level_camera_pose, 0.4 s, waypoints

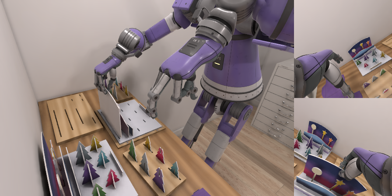R -158 345 628, -6 99 -9, -85 -10 -52, 0, tips 15 39 124, 24 53 125, 7 53 125, -10 43 56. L 65 201 319, 0 100 0, 84 0 54, 96, tips 15 12 123, 23 -106 124, 6 -106 125, -10 -41 66. Base. Camera 1337, 1 52 86, 100 -3 0
R461586407494599491415490448000t500500500i500500500m500500500r500500500 L516550330500600500584500554096t500500500i500500500m500500500r500500500 B500500500

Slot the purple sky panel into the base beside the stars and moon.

R460589407495599491415491448000t501509497i499496498m499496498 Li499500500
